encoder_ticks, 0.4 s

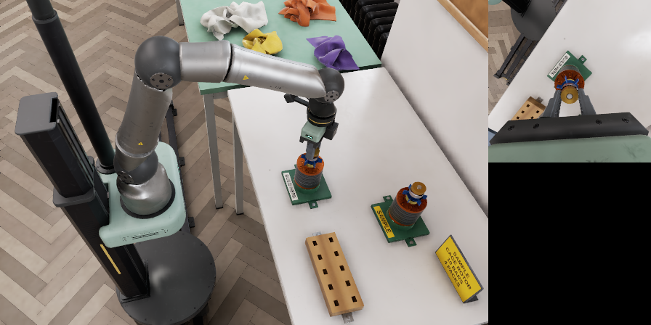R joints 36 16 30 99 -8 67 41, 508 -90 169, 0 0 -100, 70 71 0, 32. Torso joints 440. Base. Camera 176 -701 976, 14 60 -79, 97 -23 0
2454,2229,2387,3174,1953,2812,2516,32,440,0,0,2048

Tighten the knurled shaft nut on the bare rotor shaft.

2403,2220,2325,3177,1970,2809,3045,0,440,0,0,2048
